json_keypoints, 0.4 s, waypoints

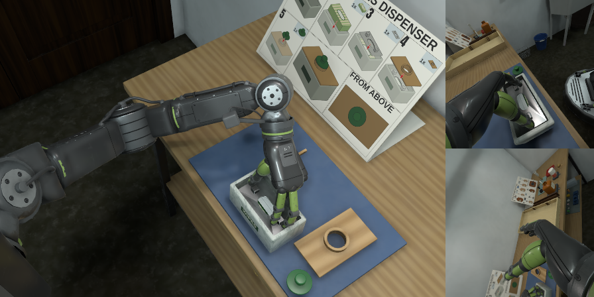R 456 2 1228, 55 83 -4, 78 -53 -34, 96, tips 15 -12 123, 21 106 124, 4 106 125, -13 107 122, -28 104 102. L 448 366 853, -23 -19 -96, -53 85 -4, 90, tips 15 7 124, 23 -90 128, 6 -105 125, -10 -42 56, -22 -42 51. Base. Camera 391 -97 1741, -4 55 -83, 100 6 0
{"right": {"points": [389.9, -98.0, 1232.8, 411.1, 32.7, 1247.7, 501.3, -28.9, 1208.7], "thumb": [14.9, -12.1, 123.1], "index": [21.1, 105.7, 124.2], "middle": [3.9, 106.3, 125.3], "ring": [-12.6, 106.7, 121.6], "little": [-28.1, 104.4, 102.2]}, "left": {"points": [475.3, 389.3, 967.9, 419.0, 412.9, 850.9, 477.4, 319.7, 855.7], "thumb": [15.0, 7.5, 124.5], "index": [23.1, -90.1, 127.7], "middle": [6.1, -105.1, 125.5], "ring": [-10.4, -42.4, 55.8], "little": [-21.9, -41.6, 50.6]}, "base": [0.0, 0.0, 0.000]}

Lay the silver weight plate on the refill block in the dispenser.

{"right": {"points": [389.4, -98.3, 1232.8, 410.6, 32.4, 1247.8, 500.8, -29.2, 1208.9], "thumb": [14.9, -12.0, 123.1]}, "left": {"points": [485.6, 396.2, 990.1, 421.9, 407.6, 874.3, 492.7, 320.1, 881.7], "thumb": [14.6, 7.2, 124.9], "index": [23.0, -97.6, 127.4], "middle": [6.1, -105.1, 125.3], "ring": [-10.4, -40.4, 57.8], "little": [-21.9, -40.6, 51.6]}, "base": [-0.3, -0.1, 0.000]}
